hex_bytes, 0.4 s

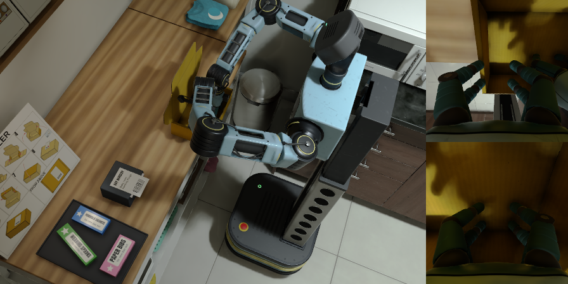R 122 1502 1064, 0 100 0, 35 0 94, 40, tips 19 -28 131, 19 28 131, -19 28 131, -19 -28 131. L 66 1428 947, -1 100 -1, 36 1 93, 41, tips 19 28 131, 19 -29 130, -19 -29 130, -19 28 131. Base. Camera 1520, 7 85 52, 100 -8 0

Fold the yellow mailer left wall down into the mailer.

81480955D80080080068D80076C7FE8008C38018008C180080073F7F67FA6F26598067F967252B8008B68098006F48078006E58048008C47FD800800800
